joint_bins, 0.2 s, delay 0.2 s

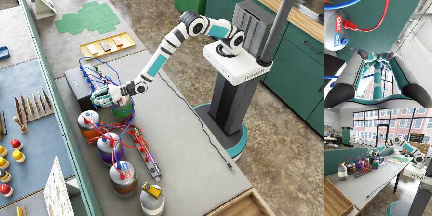R joints -3 53 84 24 -42 18, 916 -16 296, 97 -21 -13, -2 -57 82, 7, tips 0 -11 145, 5 -2 143, 9 7 145, -8 9 146, -12 -3 145. Torso joints 747. Base. Camera 1008 910 1285, -30 -56 -78, -88 47 0

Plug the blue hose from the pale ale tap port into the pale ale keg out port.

129 142 109 130 127 120 16 128 128 128 128 128 128 128 128 128 128 128 128 128 128 128 128 128 128 128
